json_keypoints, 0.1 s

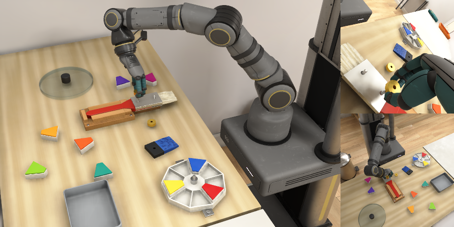R 434 -154 70, 0 0 -100, -8 100 0, 18, tips 12 25 104, 18 56 105, 3 56 104. Base. Camera 716 878 843, -27 -73 -63, -94 35 0
{"arm": {"points": [434.1, -154.1, 190.4, 435.8, -173.4, 70.4, 432.6, -135.2, 70.4], "thumb": [12.3, 24.8, 103.7], "index": [17.6, 55.9, 105.1], "middle": [3.0, 55.5, 104.0]}, "base": [0.0, 0.0, 0.000]}

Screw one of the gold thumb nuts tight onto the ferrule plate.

{"arm": {"points": [434.0, -154.0, 183.1, 435.0, -165.9, 63.1, 433.1, -142.5, 63.1], "thumb": [13.7, 38.1, 99.5], "index": [17.0, 45.3, 101.7], "middle": [3.2, 53.0, 103.1]}, "base": [0.1, -0.2, 0.000]}
